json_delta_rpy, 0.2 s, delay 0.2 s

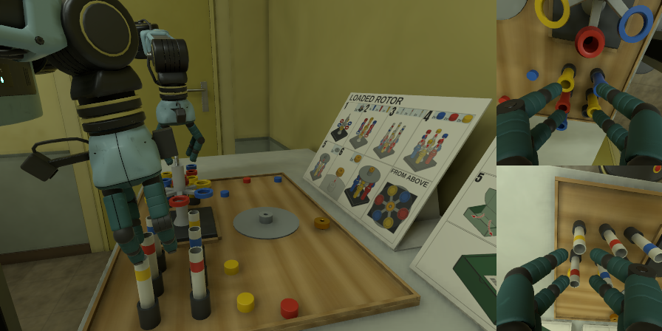R 393 -324 128, 14 2 -99, -13 99 0, 24, tips 19 -20 131, 19 20 131, -19 20 131, -19 -20 131. L 418 32 142, -1 13 -99, -99 -16 -2, 38, tips 19 27 131, 19 -27 131, -19 -25 131, -19 25 131. Base. Camera 449 -638 301, 19 94 -28, 98 -21 -3

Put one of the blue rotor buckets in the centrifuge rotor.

{"left": {"position": {"x": 3.9, "y": 39.8, "z": -9.2}, "rotation": {"roll": 0.1, "pitch": 0.0, "yaw": 5.9}, "grip": 0.33}}
